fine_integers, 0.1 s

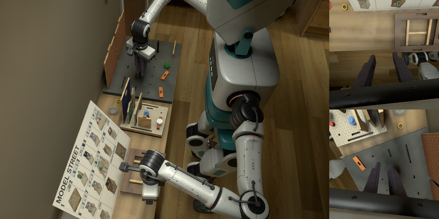R 435 -163 134, 0 0 -100, 82 -57 0, 20. L 360 441 158, 0 0 -100, 0 -100 0, 45. Base. Camera 360 806 1207, -3 -57 -82, -100 -3 6
43525,-16339,13424,27831,14539,68,2011,35957,44052,15766,-31399,55,-39,4500,0,0,0

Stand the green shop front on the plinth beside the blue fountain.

44125,-19660,13211,26527,16804,-10,2011,35955,44026,15771,-31389,49,-38,4500,-1,-2,-1
